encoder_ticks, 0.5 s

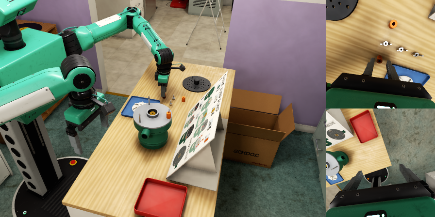R joints 120 40 -96 92 -67 102 -127, 585 -216 319, 1 0 -100, 0 -100 0, 110. L joints 106 74 -115 113 90 -80 57, 498 423 39, 0 0 -100, 32 -95 0, 36. Torso joints 605. Base. Camera 1014 -631 873, -34 70 -63, 90 45 1
3409,2506,958,3091,1284,3211,601,110,3258,2891,745,3334,3075,1137,2695,36,605,0,0,2048

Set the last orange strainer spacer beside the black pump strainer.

3409,2506,958,3091,1284,3211,601,110,3335,2753,816,3283,3190,1036,2711,36,605,0,0,2048
